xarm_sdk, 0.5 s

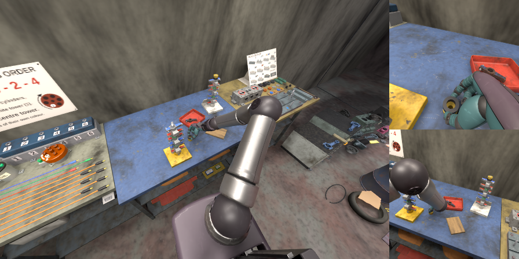R 594 -48 890, -9 49 -87, 98 18 0, 15, tips 15 26 124, 16 67 125, 7 44 69, -10 41 61, -21 40 55. Base. Head -19 48. Camera 17 126 1639, 63 -22 -75, -33 -94 0
arm.set_servo_cartesian([594.2, -48.3, 889.9, -179.9, -30.1, 100.6])
arm.set_gripper_position(130)
arm.move_thumb(15.2, 25.6, 124.0)
arm.move_index(16.3, 66.6, 125.4)
arm.move_middle(6.6, 44.1, 69.2)
arm.move_ring(-9.7, 40.8, 61.3)
arm.move_little(-20.8, 40.1, 55.2)
base.move(0.0, 0.0, 0.0)
head.move(-19.5, 48.3)

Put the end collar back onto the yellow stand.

arm.set_servo_cartesian([587.3, -47.9, 1001.7, -180.0, -30.0, 101.1])
arm.set_gripper_position(2)
arm.move_thumb(17.1, 44.3, 119.0)
arm.move_index(18.4, 48.6, 120.2)
arm.move_middle(6.6, 44.1, 64.9)
arm.move_ring(-9.6, 41.8, 57.0)
arm.move_little(-21.1, 40.7, 51.8)
head.move(-19.4, 48.3)
